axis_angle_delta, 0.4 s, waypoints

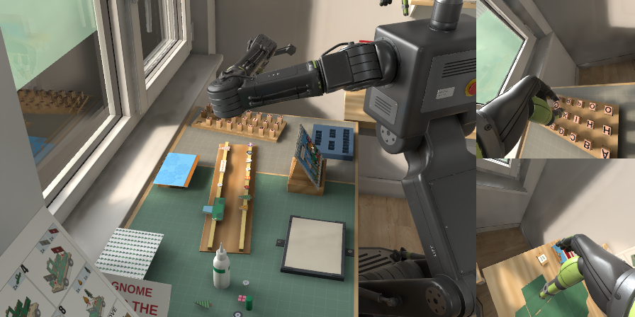R 448 -203 364, 0 0 -100, 100 0 0, 96, tips 15 -12 123, 21 106 124, 4 106 125, -13 107 122, -28 104 102. L 491 281 122, 0 0 -100, -100 2 0, 5, tips 15 -34 124, 16 -62 125, 7 -45 63, -10 -42 57, -22 -41 52. Base. Camera -885 923 853, 77 -33 -55, -39 -92 1

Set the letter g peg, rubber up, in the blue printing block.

right position: 0.0 -0.1 0.0; rotation: 0.70 -0.71 -0.08 0.1
left position: -5.7 -8.2 0.6; rotation: -0.01 0.00 1.00 24.5; gripper: 0.0; thumb: 0.1 -1.1 -0.4; index: 0.1 1.0 -0.3; middle: 0.0 0.0 0.0; ring: 0.0 -0.1 -0.1; little: 0.1 0.0 0.0
base: 0.0 0.0 0.0
